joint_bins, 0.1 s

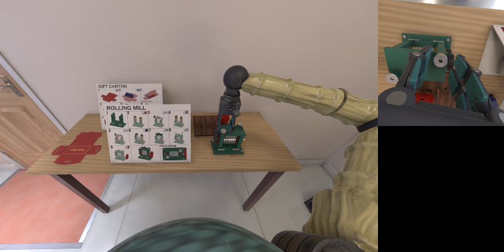R joints 105 68 92 129 105 99 -93, 543 -290 966, 0 -1 -100, 42 91 0, 42. Torso joints 503. Camera 133 -20 1360, 74 -17 -65, -23 -97 0

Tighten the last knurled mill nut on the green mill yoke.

124 128 133 128 127 130 89 95 128
